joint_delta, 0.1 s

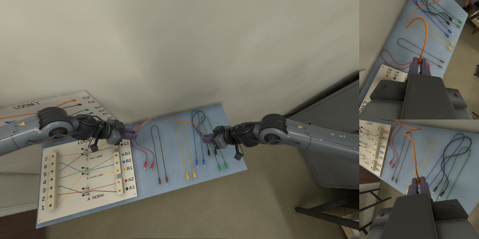R joints 77 58 -110 122 -33 -8 98, 381 -122 191, 12 56 -82, 70 -64 -33, 10. L joints 92 68 -121 121 -36 4 80, 393 207 216, 10 -53 -84, -85 -49 21, 10. Torso joints 573. Base. Head 0 69. Camera 216 0 860, 36 0 -93, 0 -100 0

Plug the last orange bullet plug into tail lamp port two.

R498588502502569592308490 L484549506495571564383490 B500500500 E501500
